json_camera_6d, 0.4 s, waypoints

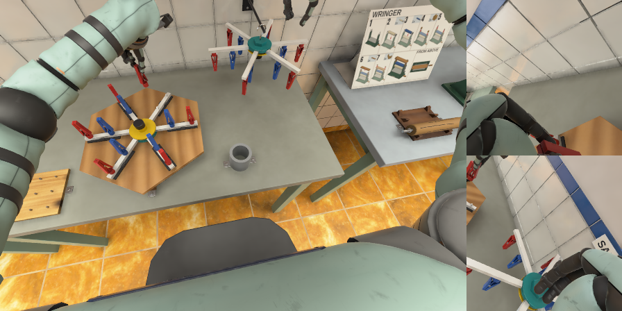R 154 -336 453, -2 47 88, -71 -62 32, 26, tips 13 20 105, 18 59 105, 3 59 105. L -279 -256 546, -4 48 88, 90 40 -18, 2, tips 13 -28 104, 13 -48 105, 5 -38 52. Base. Camera 588, 2 -48 -88
{"right": {"position": [0.154, -0.336, 0.453], "rotation": [-0.700, 0.623, -0.348, -0.713, -0.622, 0.322], "gripper": 0.026, "thumb": [0.013, 0.020, 0.105], "index": [0.018, 0.059, 0.105], "middle": [0.003, 0.059, 0.105]}, "left": {"position": [-0.279, -0.256, 0.546], "rotation": [0.439, -0.782, 0.444, 0.898, 0.404, -0.175], "gripper": 0.002, "thumb": [0.013, -0.028, 0.104], "index": [0.013, -0.048, 0.105], "middle": [0.005, -0.038, 0.052]}, "base": [0.000, 0.000, 0.000]}

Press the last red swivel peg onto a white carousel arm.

{"right": {"position": [0.154, -0.336, 0.454], "rotation": [-0.700, 0.623, -0.348, -0.714, -0.622, 0.321], "gripper": 0.026, "thumb": [0.013, 0.020, 0.105], "index": [0.018, 0.059, 0.105], "middle": [0.003, 0.059, 0.105]}, "left": {"position": [-0.240, -0.260, 0.607], "rotation": [0.331, -0.828, 0.453, 0.943, 0.309, -0.123], "gripper": 0.000, "thumb": [0.014, -0.042, 0.099], "index": [0.015, -0.035, 0.100], "middle": [0.005, -0.038, 0.052]}, "base": [0.000, 0.000, 0.000]}
